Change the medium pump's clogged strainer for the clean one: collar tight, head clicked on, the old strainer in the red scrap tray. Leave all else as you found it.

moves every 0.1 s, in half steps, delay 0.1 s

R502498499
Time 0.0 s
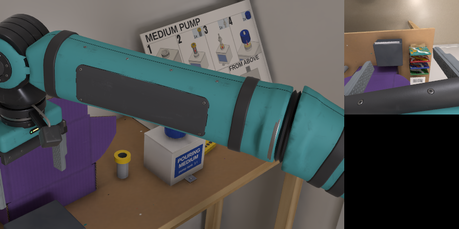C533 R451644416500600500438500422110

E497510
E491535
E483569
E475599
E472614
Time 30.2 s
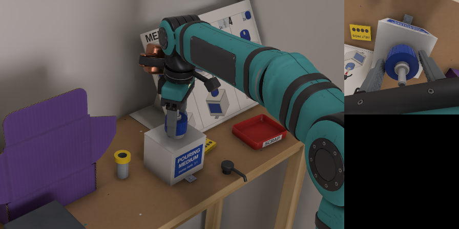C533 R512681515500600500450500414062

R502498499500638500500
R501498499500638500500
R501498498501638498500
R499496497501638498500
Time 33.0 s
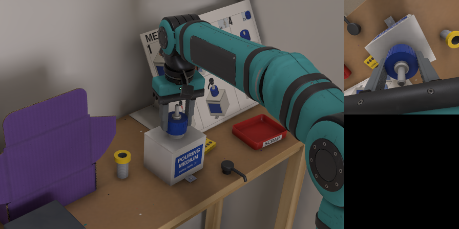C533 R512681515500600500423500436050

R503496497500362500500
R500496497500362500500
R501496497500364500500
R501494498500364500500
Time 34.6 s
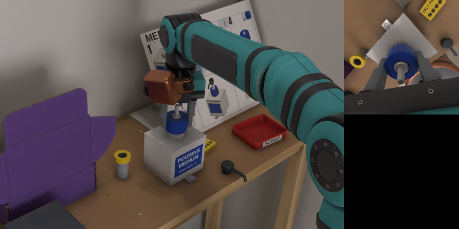C533 R512680515499600500598500519050

hold
R501474496
R501448496500504500500
R501418496500524500500
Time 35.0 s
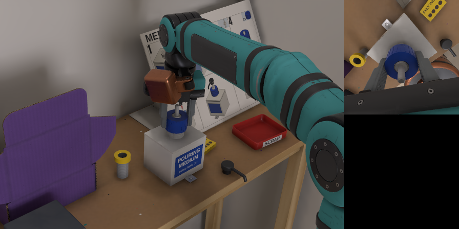C533 R512677515500600500598500519050

R502404498500550500500
R513402504500582500500
R533412511500602500500
R567438525500618500500
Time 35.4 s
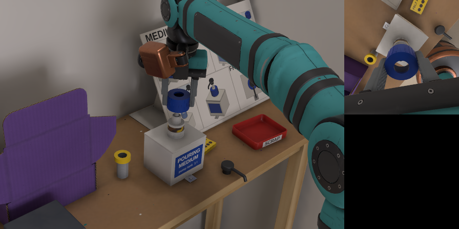C533 R515660516500600500596500472050

R600468536500624500500
R619494545500632500500
R623512547499634498500
R609532542500638497500
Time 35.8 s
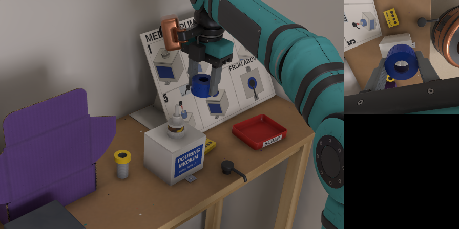C533 R532659522499600499558500419050

R591552533501638498500
R569576526502640496500
R552594516502640498500
R534612512502640498500
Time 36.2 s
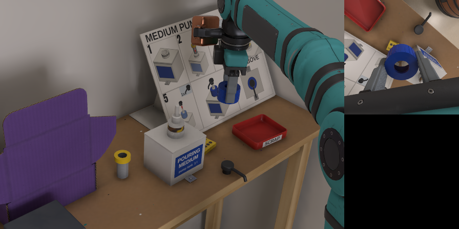C533 R546672528499600499471499404050

R522626506502632498500
R510634502501596497500
R503636498502556499500
R500624497
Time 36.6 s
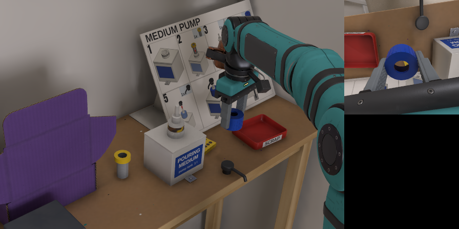C533 R548692529500600500428500431050

R500606494501508501500
R500578497
R500554497
R500528497
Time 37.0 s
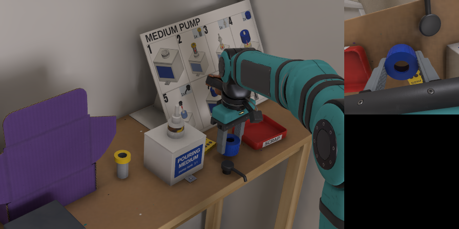C533 R548708529500600500425500434050

hold
hold
hold
R500498497500500500516
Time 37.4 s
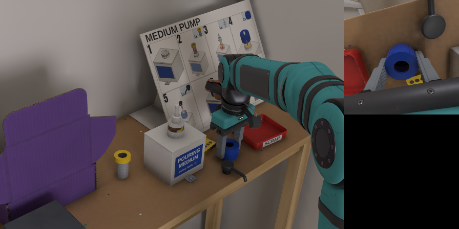C533 R548709529500600500425500434050

hold
hold
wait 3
R501462499
R501424499
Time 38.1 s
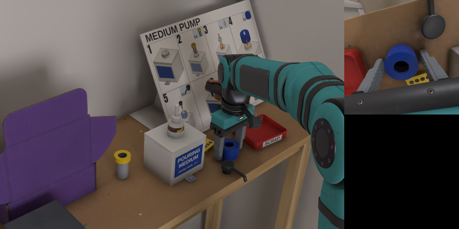C533 R548709529500600500425500434066

R500386497
R498370496500500500478
R493364496
R485362492
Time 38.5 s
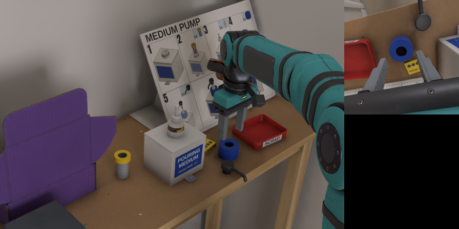C533 R547689529500600500425500434044

R472366486
R458372479
R433390470
R411414462
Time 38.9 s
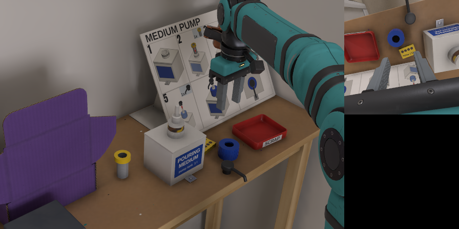C533 R539666526500600500425500434044

R391446454
R382472449
R382494449
R393510452
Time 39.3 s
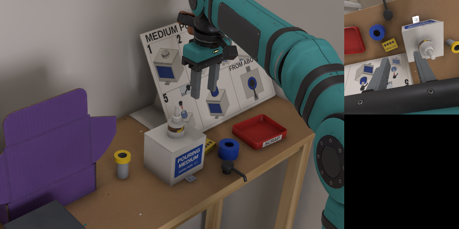C533 R522661519500600500425500434044

R423538466
R458562481
R485578492
R497574494
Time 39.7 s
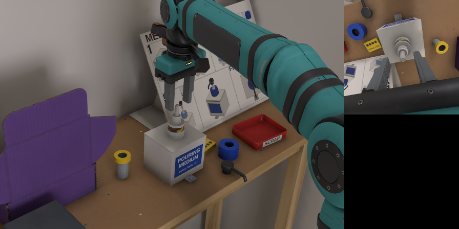C533 R512670515500600500425500434044

R500550494
R500524497
hold
R501500499
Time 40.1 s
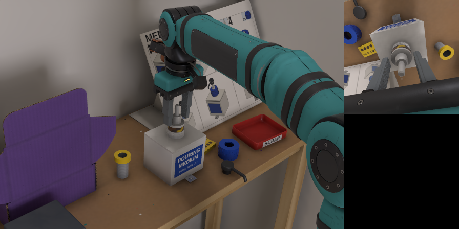C533 R512676515500600500425500434044

R500498497500500500469
hold
hold
hold
